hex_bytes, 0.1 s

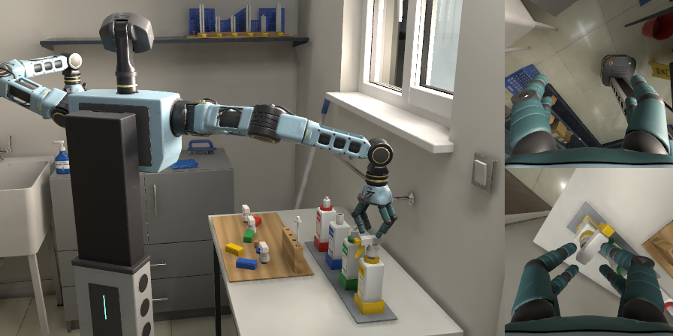R 332 585 1392, 0 100 0, -78 0 62, 32, tips 19 -24 131, 19 24 131, -19 24 131, -19 -24 131. L -688 404 2079, 0 100 0, 95 0 -31, 112, tips 19 66 131, 19 -66 131, -19 -66 131, -19 66 131. Base. Camera 840, 0 28 96, 100 0 0

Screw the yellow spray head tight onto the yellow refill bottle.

8008048007FD7FD540B54800800800800800800800800800800800800800800800800800800000800800800800800800800800800800800800800800800
